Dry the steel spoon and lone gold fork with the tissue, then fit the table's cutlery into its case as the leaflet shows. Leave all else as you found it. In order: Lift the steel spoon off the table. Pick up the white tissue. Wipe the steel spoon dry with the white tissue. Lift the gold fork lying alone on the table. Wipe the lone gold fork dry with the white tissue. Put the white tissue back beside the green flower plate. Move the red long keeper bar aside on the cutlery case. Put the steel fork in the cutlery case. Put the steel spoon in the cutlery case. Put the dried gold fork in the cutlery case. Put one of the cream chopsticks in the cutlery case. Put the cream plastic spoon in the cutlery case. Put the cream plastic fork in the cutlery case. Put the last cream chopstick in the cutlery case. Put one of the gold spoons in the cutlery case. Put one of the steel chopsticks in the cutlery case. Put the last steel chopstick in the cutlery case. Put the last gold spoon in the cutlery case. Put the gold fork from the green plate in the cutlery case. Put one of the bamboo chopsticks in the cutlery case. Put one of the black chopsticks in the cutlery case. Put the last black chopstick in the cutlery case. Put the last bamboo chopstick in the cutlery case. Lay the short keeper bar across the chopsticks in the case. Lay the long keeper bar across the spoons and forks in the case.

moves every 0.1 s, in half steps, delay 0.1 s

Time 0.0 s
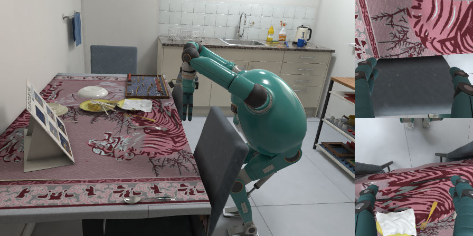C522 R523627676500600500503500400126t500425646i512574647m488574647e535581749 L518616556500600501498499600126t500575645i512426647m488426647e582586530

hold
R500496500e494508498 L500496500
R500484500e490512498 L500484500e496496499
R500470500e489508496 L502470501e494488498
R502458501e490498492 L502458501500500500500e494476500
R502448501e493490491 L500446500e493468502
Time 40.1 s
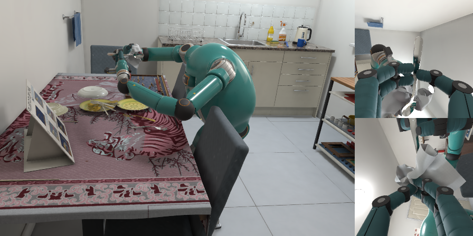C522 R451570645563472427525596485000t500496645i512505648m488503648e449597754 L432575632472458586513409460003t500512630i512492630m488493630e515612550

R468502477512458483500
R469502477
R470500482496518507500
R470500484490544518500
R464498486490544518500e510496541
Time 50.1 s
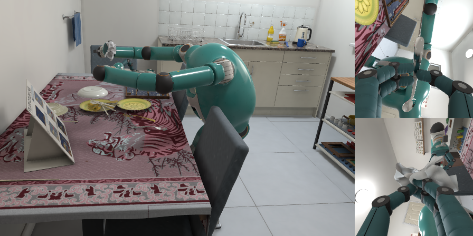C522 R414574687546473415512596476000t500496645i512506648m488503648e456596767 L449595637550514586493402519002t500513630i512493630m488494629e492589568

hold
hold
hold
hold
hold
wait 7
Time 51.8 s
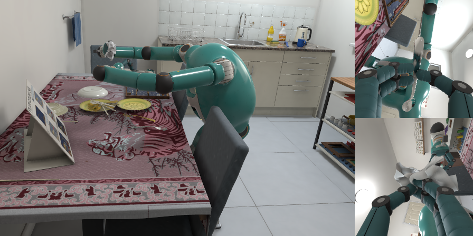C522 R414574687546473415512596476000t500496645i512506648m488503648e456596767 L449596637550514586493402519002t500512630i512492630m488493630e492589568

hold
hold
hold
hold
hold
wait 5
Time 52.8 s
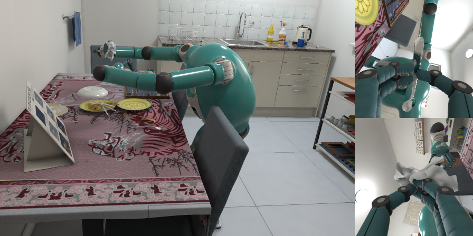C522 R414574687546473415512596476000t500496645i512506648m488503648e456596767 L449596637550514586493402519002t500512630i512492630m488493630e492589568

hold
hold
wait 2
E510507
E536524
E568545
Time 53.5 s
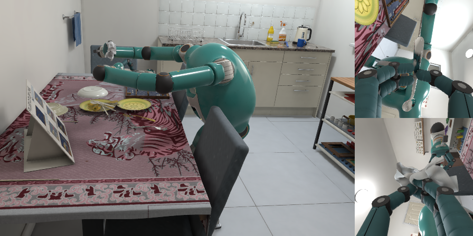C522 R414574687546473415512596476000t500496645i512506648m488503648e456596767 L449596637550514586493402519002t500512630i512492630m488493630e492589568

E593562
E599566
E584556
E554536
hold
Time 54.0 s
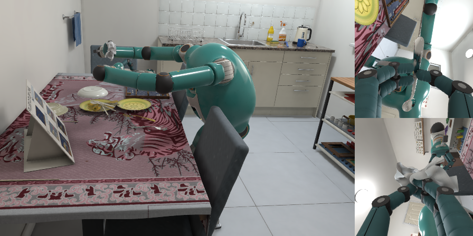C522 R414574687546473415512596476000t500496645i512506648m488503648e456596767 L449596637550514586493402519002t500512630i512492630m488493630e492589568

hold
hold
hold
hold
hold
hold
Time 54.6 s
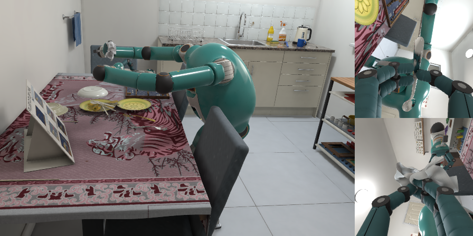C522 R414574687546473415512596476000t500496645i512506648m488503648e456596767 L449595637550514586493402519002t500512630i512492630m488493630e492589568

R507508493514500498500 L505506490488496492500
R515520481533500497500 L511516479474492483500
R529534463554504494500 L520526463455486471500
R540550443573510491500 L527536452440478460500e540452448
R549562423581516492500 L530542446434474457500e538442452
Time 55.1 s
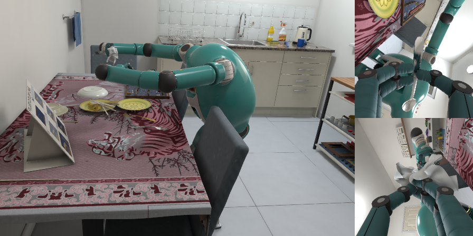C522 R419581681544498410515599505000t500496645i512506648m488503648e457591770 L452600631546527585475412541003t500512630i512492630m488493630e495586562

R554568408580520493500 L530544446434470457500
R555566397574526493500 L531548442436462458500
R557560390565530495500e477438456 L533552438438452461500
R557558390555530499500 L533556438441448464500
R551554395548530500500 L531554442440448466500
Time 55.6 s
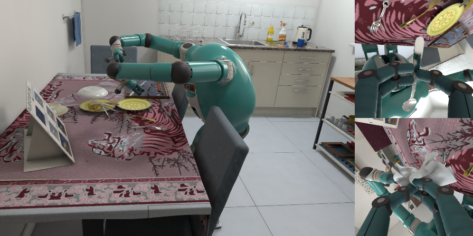C522 R434601653524558422531571563000t500496645i512505648m488502648e454571764 L461615614532561573426469559003t500512630i512492630m488493630e511570547

R543550410538528501500 L531556445438448464500
R535536428528522502500 L528552445441446467500
R525526453520516501500 L531554445448438472500
R514516471513510499500 L533554444453432480500
R506508486506504500500 L533554444455428486500
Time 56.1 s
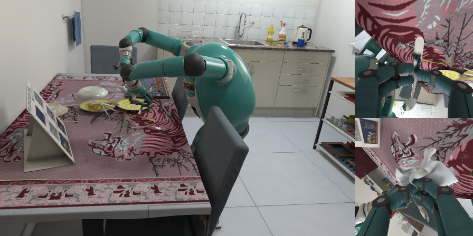C522 R441611637511575435542555572000t500496645i512505648m488502648e449564749 L468630600521583552403512520003t500512630i512492630m488493630e521563543

L533556444457426488500e553474484
Re500492497 L533558444458424489500
L533558444458424492500
L531558445461422495500
L533564444465420500500
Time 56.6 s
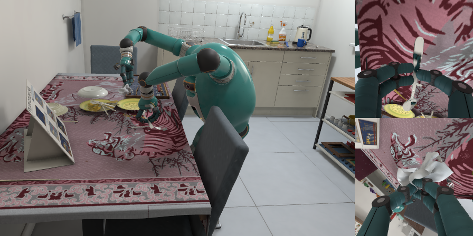C522 R442612636510576436543555572000t500496645i512505648m488503648e449561746 L477645585503597524416515448003t500512630i512492630m488493630e534556539

L530560446470422508500
L528558451475424514500e529528485
L525550459478434514500
L520540466482448513500
R500498500 L511526477488464508500
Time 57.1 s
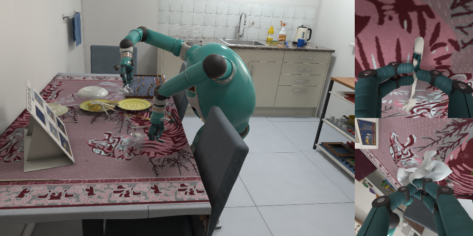C522 R442612636510576436543554572000t500496645i512506648m488503648e448562746 L484661571488599497466493406003t500512630i512492630m488493630e540560536

L506518486493478504500
L502508493497490503500
hold
hold
hold
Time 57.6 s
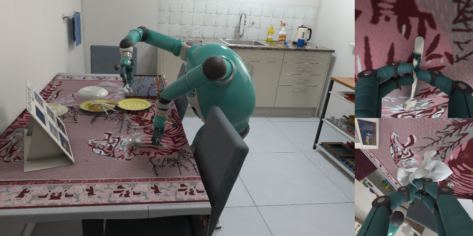C522 R442612636510576436543554572000t500496645i512506648m488503648e448562746 L485664568485599491480488403003t500512630i512492630m488493630e540562535

hold
L500504500
L500508500
L500510500
L500508500
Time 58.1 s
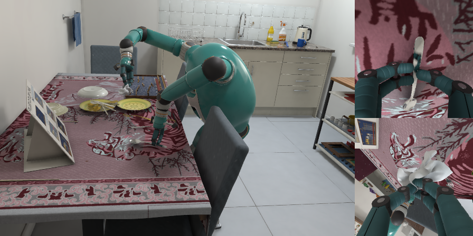C522 R442612636510576436543554572000t500496645i512506648m488503648e448562746 L485665569485599491480488403003t500512630i512492630m488493630e540563535

L500508500
L500510500
L500510500
L500508500
L500508500
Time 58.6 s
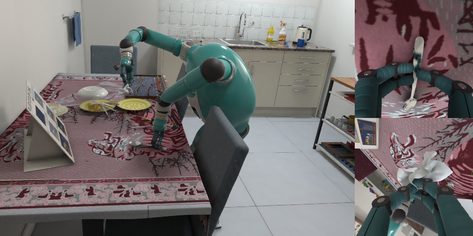C522 R442612636510576436543554572000t500496645i512506648m488503648e448562746 L485668568485599491480489403003t500512630i512492630m488493630e539564535

L500508500
L500506500
hold
hold
hold
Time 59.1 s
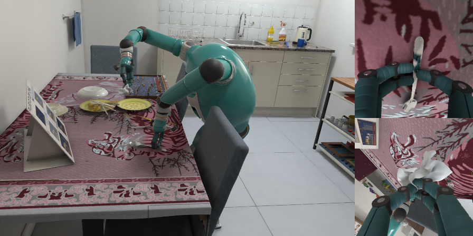C522 R442612636510576436543554572000t500496645i512506648m488503648e448562746 L485669568485599491480488403003t500512630i512492630m488493630e538565535

Li500503499
hold
hold
hold
hold
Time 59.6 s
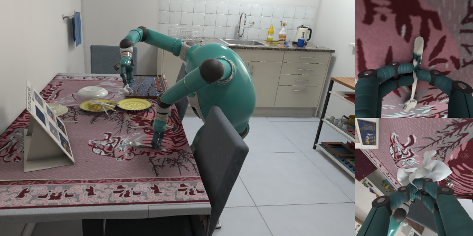C522 R442612636510576436543554572000t500496645i512506648m488503648e448562746 L485669568485599491480488403003t500512630i512492630m488493630e538565535

hold
hold
hold
hold
hold
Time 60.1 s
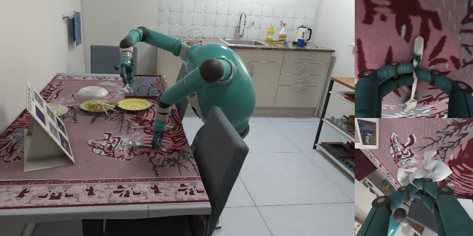C522 R442612636510576436543554572000t500496645i512506648m488503648e448562746 L485669568485599491480488403003t500512630i512492630m488493630e538565535

hold
R511508482
R525518462
R543532434
R557544414
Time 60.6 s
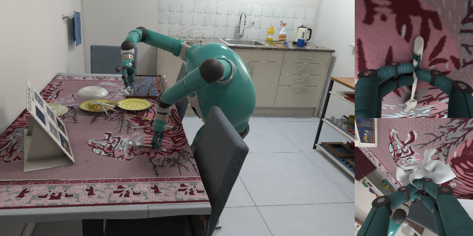C522 R447616628510576436543554572000t500496645i512506648m488503648e446562739 L485669569485599491480488403003t500512630i512492630m488493630e538565535

R565554404500498500500
R566560403e492510392
R565562404499498499500e500512387 Le499496501
R563562406e507518389
R562560407e516522389
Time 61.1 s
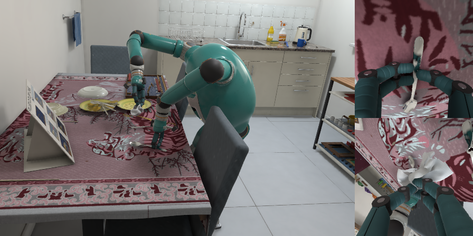C522 R463631603512577437542554573000t500496645i512505648m488503648e445566710 L485669568485598491480488403003t500512630i512492630m488493630e538564535

R561566410500500500500e523534391
R557566414500498500500e528540400
R550568420
R526568433
R504562442
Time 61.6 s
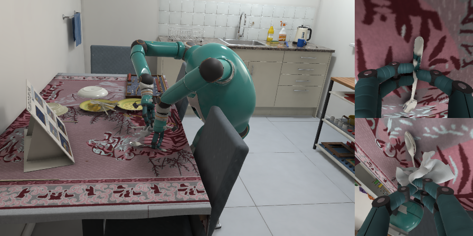C522 R476648582512577437541554574000t500496645i512506648m488502647e451574688 L485669568485599491480488403003t500512630i512492630m488493630e538564535

R486552451
R477538456
R479524465
R484512474
R491506487
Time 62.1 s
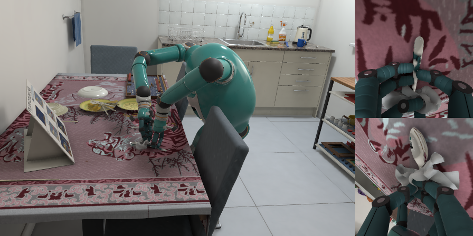C522 R472658570513577437541554574000t500496645i512506648m488503648e458589676 L485669568485599491480488403003t500512630i512492630m488493630e538564535

hold
hold
hold
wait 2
R500502500
hold
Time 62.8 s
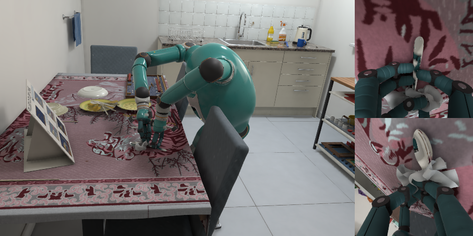C522 R471659569512577437541554573000t500496645i512506648m488503648e458590676 L485669568485599491480488403003t500512630i512492630m488493630e538564535

R503504500
hold
hold
R491502502499502496500
R480506505496502487500
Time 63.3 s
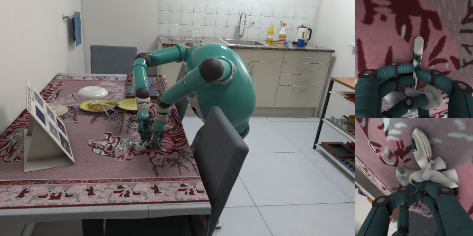C522 R472659569512576437541554573000t500496645i512506648m488503648e458590676 L485669568485599491480488403003t500512630i512492630m488493630e538564535

R470510508495500480500
R464512511494500476500
R464510511496500487500
R470510508501500507500
R480508505506500524500
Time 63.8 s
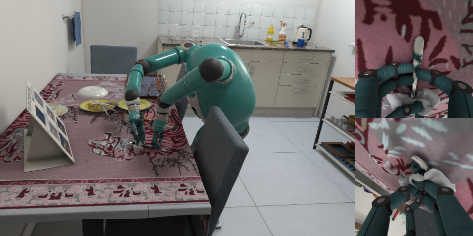C522 R464661572522572434548550572000t500496645i512506648m488503648e456601682 L485669569485599491480488403003t500512630i512493630m488493630e538564535

R490506501508500533500
R494504503511500536500
R493502501511500536500
R483502505507500529500
R471504507505500517500
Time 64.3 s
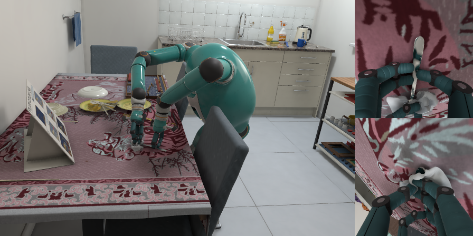C522 R459662573497580441531557576000t500496645i512505648m488503648e458586676 L486669568485599491479488403003t500512630i512493630m488493631e538564535

R483504505501500504500
R513502496499500493500
R526502493495500483500
R520500493493500471500
R507498499489500464500
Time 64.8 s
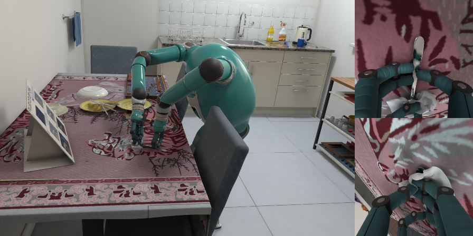C522 R461662572505579439536556575000t500496645i512505648m488503648e457590677 L486669568485599491480488403003t500512630i512493630m488493630e538564535

R506500500489500461500
R513502496491500466500
R526500493493500474500
R526498493495500486500
hold
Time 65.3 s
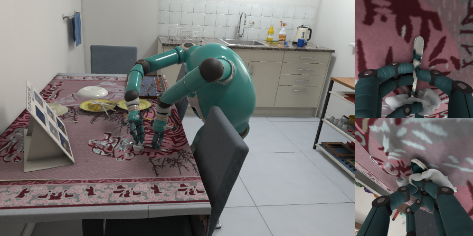C522 R465661571524571433550550571000t500496645i512505648m488502647e456601682 L486669568485599491480489403003t500512631i512493630m488493630e538564535

hold
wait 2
R507504499
R522500494504500510500
R534496491506498519500
R529494490505498514500
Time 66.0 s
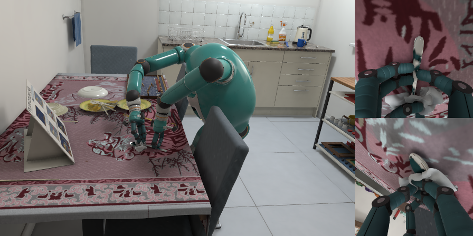C522 R468661570520572434548552571000t500496645i512505648m488503648e457596679 L486669569485599491480489403003t500512631i512493630m488493630e538564535

R507496496t500520489i500481490m500481490
R483500505498500491500t500515493i500486493m500486493
R468508510494500481500t500512494i500488494m500488494
R461512514496500490500
R467510511503500506500
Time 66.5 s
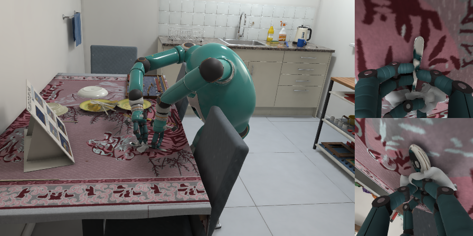C522 R466661571523571433549551571000t500495645i512505648m488503648e456601682 L485669569485599491480488403003t500512631i512493630m488493630e538564535

R478510506506500522500t500515493i500485493m500485493
R490506501508500533500t500514493i500486493m500486493
R496504501511500536500t500516492i500484493m500484492
R491502502511500536500t500519490i500482491m500482490
R478504506508500530500t500521488i500481490m500480489
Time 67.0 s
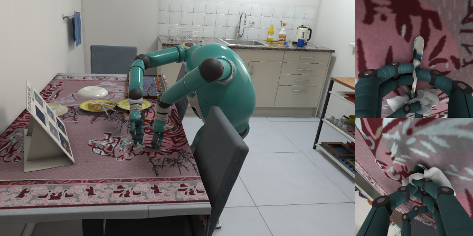C522 R461662572505579439537556575000t500495645i512505648m488503648e457588676 L485669569485599491480488403003t500512630i512493630m488493631e537564535

R473504508506500519500t500520489m500481490
R491502502502500509500t500514493i500486494m500486493
R513502496500500500500t500515492i500486493m500485492
R522502494497500484500t500517491i500484492m500483491
R519500494492500470500t500520489i500482491m500481490
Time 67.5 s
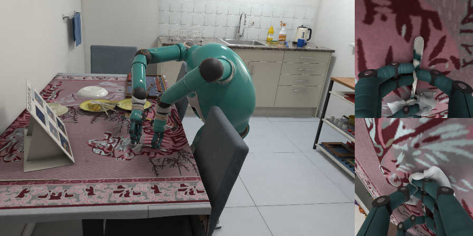C522 R458662573496581441530557576000t500495645i512505648m488503648e458585675 L485669569485599491480488403003t500512631i512493630m488493630e537564535

R507498496489500464500t500518491i500484492m500483491
R504500499489500464500t500520489i500482491m500481490
R513502496491500466500t500522487i500480489m500480488
R522500494492500473500t500524485i500478488m500478487
R532494490496500493500t500525484i500477487m500477486
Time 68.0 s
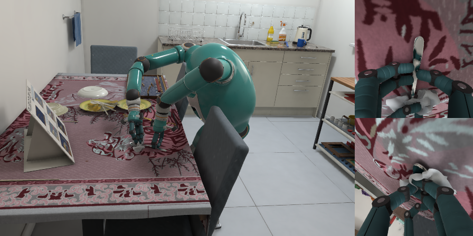C522 R463662572519574435546552572000t500496645i512505648m488503648e456598681 L486669568485599491480488403003t500512630i512493630m488493631e538564535

R539490489502500511500m500477487
R539492489505498517500
R527492492504498513500
Rt500520489i500481490m500481490
Rt500515493i500486493m500486493
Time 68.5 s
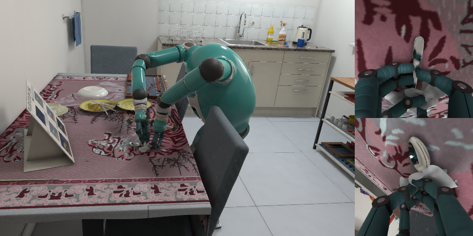C522 R471660569515575436543554573000t500496645i512505648m488503648e457591677 L485669568485599491480489403003t500512631i512493630m488493630e538564535

Rt500512494i500488494m500488494
R500500500
hold
Ri500487494
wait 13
R500480500 Lt500495497
R499454501 Lt500498498i500499500m500499500
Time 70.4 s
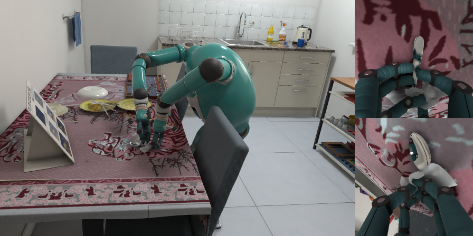C522 R471659570515575436543553573000t500495645i512506648m488503648e457590677 L485669568485599491480488403003t500512631i512493630m488493630e538564535

R490420509 Lt500504499i500493500m500493500
R481398520 Lt500507500i500489500m500489500
R468392534 Lt500508500i500489500m500489500
R462400542t500515493i500485493m500485493 Li500494500m500493500
R464416541t500518491i500483492m500483492 L500496500t500502499m500497500
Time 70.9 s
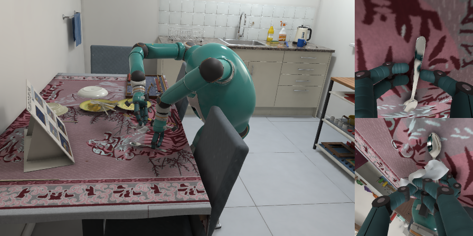C522 R465634576515575436543554572000t500496645i512506648m488503648e451575687 L485669568485599491480488403020t500519630i512482630m488482630e538564535

R473432533t500520489i500481490m500482490 L500488500
R482456522t500522487i500479489m500480489 L500476500
R488472514t500517491i500483492m500484492 L500464500
R495488507t500512494i500487494m500488494 L500452500
L500448500
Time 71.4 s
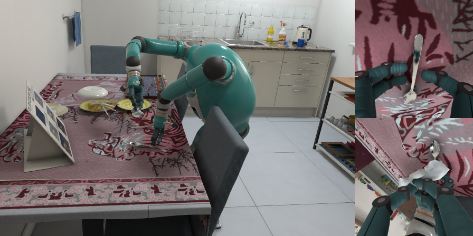C522 R461622582515575436543553573000t500496645i512506648m488503648e449570693 L485663568485599491480488403021t500520629i512482630m488482630e540562535

L500466500
L500488500
hold
hold
hold
hold
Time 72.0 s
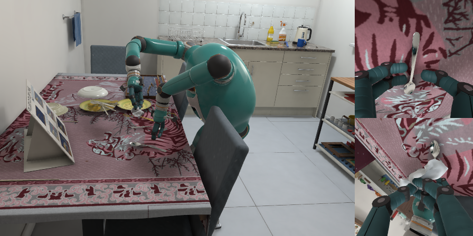C522 R461622582515575436543553573000t500496645i512506648m488503648e449570693 L485657569485599491480488403021t500520629i512482630m488482630e544560535

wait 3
R510508508500500494500 L502482493
R520520517499500490500 L507460483
R531542526499500484500 L515434463
R535558530500500482500 L524418443
R533562527499500484500 L535420423
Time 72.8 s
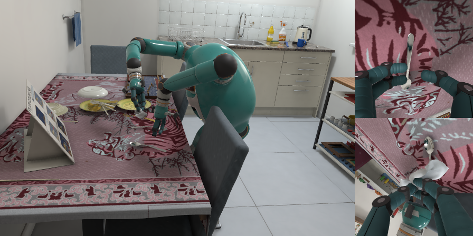C522 R466629586522573436548549573000t500496645i512506648m488503648e447576697 L488647563485598491480488403021t500520629i512482630m488482630e558559534

R524554521499500487500 L540432410
R516538512500500492500 L543440407
R510524508500500494500 L543444410e576526510
R505510503 L537454424e552522510
R501506501 L529464439e536518508
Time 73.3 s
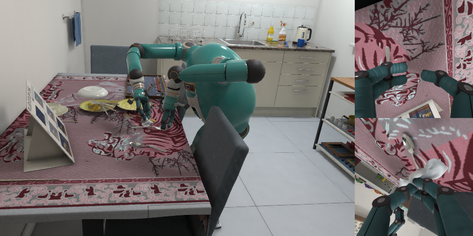C522 R471639590528571435552546572000t500496645i512506648m488503648e446581700 L497631542485598491479488403021t500520629i512482630m488482630e579564535

L519476459e520514504
L510484475499498499500e510506502
L503492489
L502498496
hold
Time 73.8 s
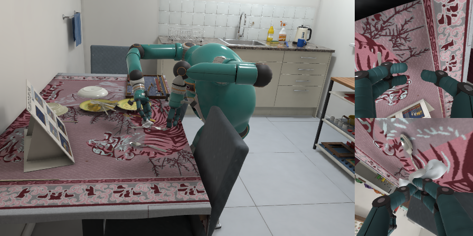C522 R471640590528571435552545572000t500496645i512506648m488503648e446582700 L502624532485599491480488403021t500520629i512482630m488482630e585567536

hold
hold
hold
R502520485
R503542468
R504564453500500503500
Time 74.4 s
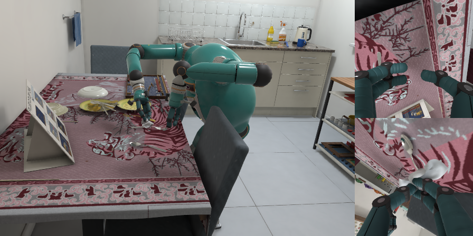C522 R471643588528571435552545573000t500496645i512506648m488503648e447586696 L502624532485599491480488403021t500520629i512482630m488482630e585566536

R502572445
R495568443t500514493i500486493m500486493
R486554448501502501500t500516491i500484492m500484492
R482534462t500519490i500482491m500483491
R483518472t500521488i500480490m500481490
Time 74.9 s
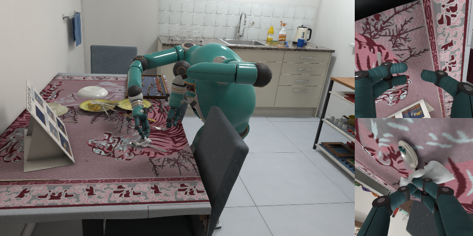C522 R469658574527572436551546573000t500496645i512506648m488503648e455599683 L502624531486599491480488403021t500520629i512482630m488482630e585566536

R489510485t500516491i500484492m500485492
Rt500512494i500487494m500488494
hold
hold
hold
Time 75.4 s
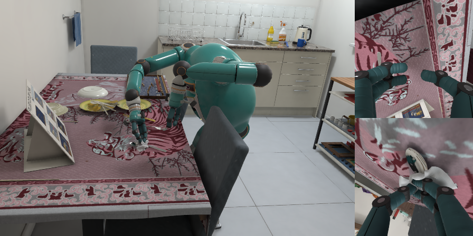C522 R468660571527572436551546572000t500496645i512506648m488503648e456601681 L502624532485599491480488403021t500520629i512482630m488482630e585566536

hold
R500502500
R503504500
R504506499
R507508499501500501500t500514493i500486493m500487493
R514504495504500513500t500516491i500484492m500485492
R523502493507500523500t500519490i500482491m500483491
